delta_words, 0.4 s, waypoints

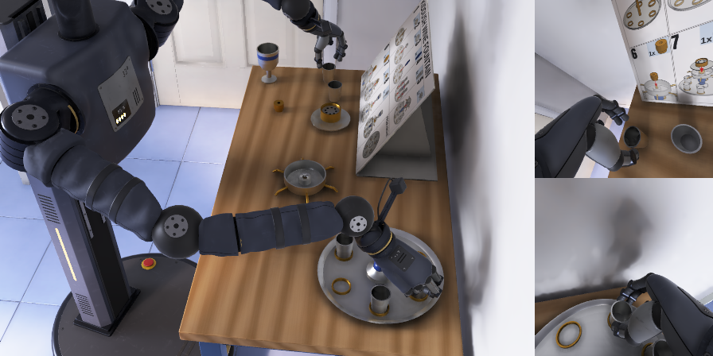R 258 1031 814, 27 92 28, 71 1 -71, 30, tips 15 24 124, 24 68 125, 6 69 125, -10 43 56, -22 42 50. L 133 1015 1581, 0 100 0, -81 0 -58, 49, tips 15 -14 125, 23 -79 126, 7 -79 125, -10 -40 66, -21 -39 60. Base. Camera 1086, -3 68 74, 100 4 0

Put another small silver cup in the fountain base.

R down 1 open 2t500499500i500502500m500501500r500499500l501499501 L down 19 near 1 close 12t500494500i500508500m500506500r500500499l500500500 B500500500
